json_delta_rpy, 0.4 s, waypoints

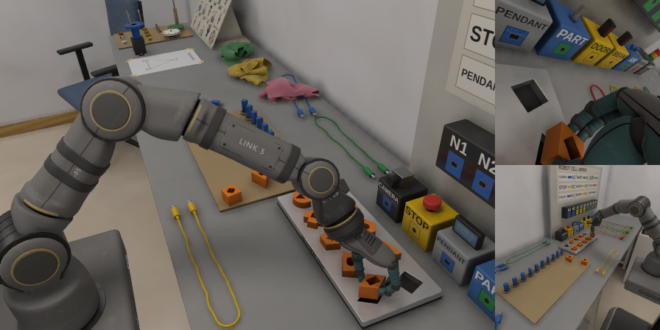R 572 -182 57, 1 -1 -100, 55 -84 1, 23, tips 13 20 104, 20 56 105, 6 56 105. Base. Camera 249 -567 635, 25 79 -56, 94 -34 -7

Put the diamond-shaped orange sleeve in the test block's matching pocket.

{"arm": {"position": {"x": 0.0, "y": 0.0, "z": -12.0}, "rotation": {"roll": -0.3, "pitch": 0.0, "yaw": -0.4}, "grip": 0.11, "thumb": {"thumb_x": 1.5, "thumb_y": 21.4, "thumb_z": -6.7}, "index": {"index_x": -1.2, "index_y": -11.8, "index_z": -4.0}, "middle": {"middle_x": -0.4, "middle_y": -10.8, "middle_z": -4.9}}, "base": {"forward": 0.0, "left": -0.3, "turn_left": 0.0}}
